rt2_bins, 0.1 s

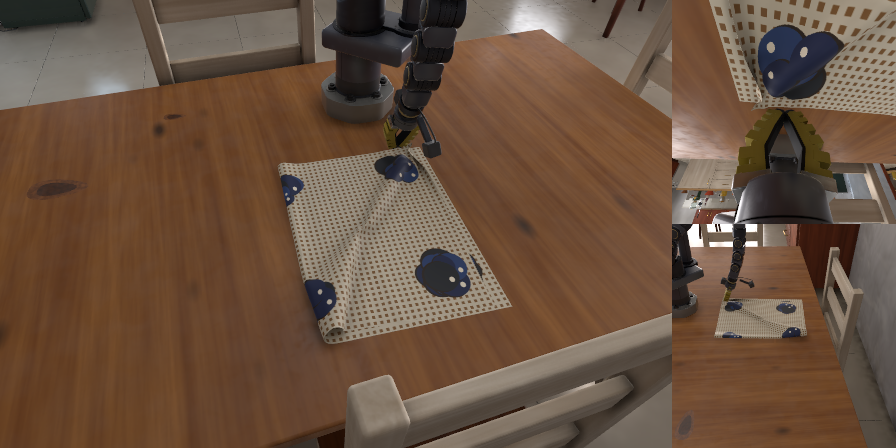R 143 167 51, -22 -25 -94, 71 -71 2, 0. Camera 816 422 576, -59 -34 -74, -51 86 0

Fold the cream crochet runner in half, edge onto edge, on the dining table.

0 130 125 121 128 128 128 255
